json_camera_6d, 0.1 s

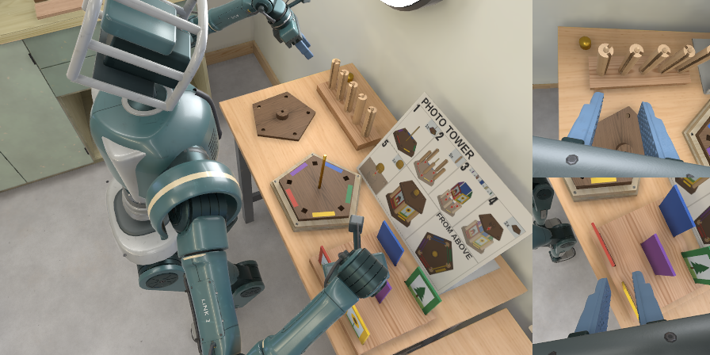R 171 189 864, 10 19 98, 97 -22 -5, 26. L 121 -380 1255, 60 45 66, 10 78 -62, 41. Base. Camera 1052, -1 -56 -83
{"right": {"position": [0.171, 0.189, 0.864], "rotation": [-0.203, -0.957, 0.209, 0.974, -0.218, -0.052], "gripper": 0.026}, "left": {"position": [0.121, -0.380, 1.255], "rotation": [0.796, -0.432, -0.424, 0.096, 0.782, -0.616], "gripper": 0.041}, "base": [0.000, 0.000, 0.000]}

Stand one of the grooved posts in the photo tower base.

{"right": {"position": [0.182, 0.224, 0.875], "rotation": [-0.307, -0.863, 0.402, 0.949, -0.307, 0.068], "gripper": 0.026}, "left": {"position": [0.172, -0.352, 1.244], "rotation": [0.869, -0.393, -0.300, 0.150, 0.787, -0.598], "gripper": 0.041}, "base": [0.000, 0.000, 0.000]}
